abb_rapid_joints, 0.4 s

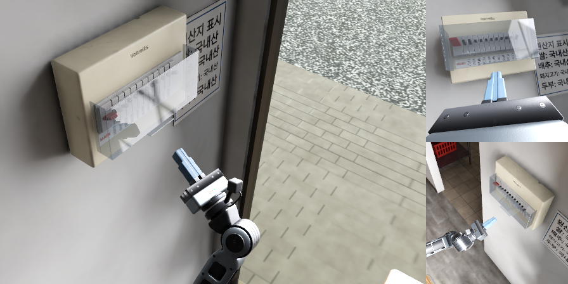R joints -5 65 39 122 17 -72 143, 867 -236 1450, 89 -17 43, -20 -98 1, 0. Torso joints 323. Camera 428 329 2133, 40 -63 -66, -82 -57 6
MoveAbsJ [-4.6,65.0,38.5,121.7,17.2,-71.6,143.2], vmax, fine, tool0;
g_MoveTo 0.0;
Set_torso [323.4];

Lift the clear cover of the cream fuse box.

MoveAbsJ [-3.9,68.1,37.7,110.9,16.1,-64.2,140.5], vmax, fine, tool0;
